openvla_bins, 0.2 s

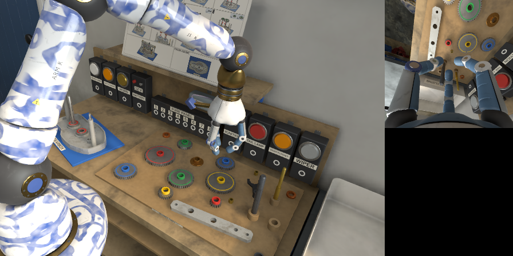R 76 49 783, -7 84 54, 65 -38 66, 26, tips 0 -21 146, 18 10 146, -18 10 147. Base. Camera 685, 7 -83 -55

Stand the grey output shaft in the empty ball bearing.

164 138 116 128 128 128 47 128 128 128 128 128 128 128 128 128 128 128 128
